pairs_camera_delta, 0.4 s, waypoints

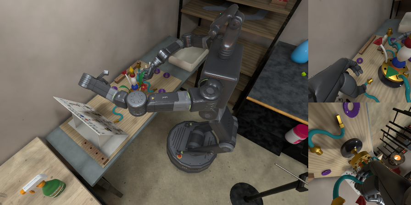R -109 -192 1172, -97 13 21, 13 99 -2, 6, tips 15 36 124, 22 58 125, 5 57 125, -11 43 56, -22 42 51. L -287 -77 1064, 40 56 73, 32 66 -68, 32, tips 15 -23 124, 23 -70 125, 6 -71 125, -10 -40 66, -21 -39 60. Base. Camera 1876, -4 -59 -80

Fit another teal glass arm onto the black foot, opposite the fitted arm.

R: position x=-18 y=+8 z=+6 rotation rx=-0.4 ry=-1.4 rz=+0.5 grip=-6 thumb thumb_x=+2 thumb_y=+29 thumb_z=-13 index index_x=-1 index_y=-15 index_z=-6 middle middle_x=+0 middle_y=-13 middle_z=-7 ring ring_x=+0 ring_y=+0 ring_z=+0 little little_x=+1 little_y=+0 little_z=+0 | L: position x=-1 y=+0 z=+0 grip=+1 thumb thumb_x=+0 thumb_y=+0 thumb_z=+0 index index_x=+0 index_y=+0 index_z=+0 middle middle_x=+0 middle_y=+0 middle_z=+0 ring ring_x=+0 ring_y=+0 ring_z=+0 little little_x=+0 little_y=+0 little_z=+0 | base forward=+0 left=+0 turn_left=+0.0
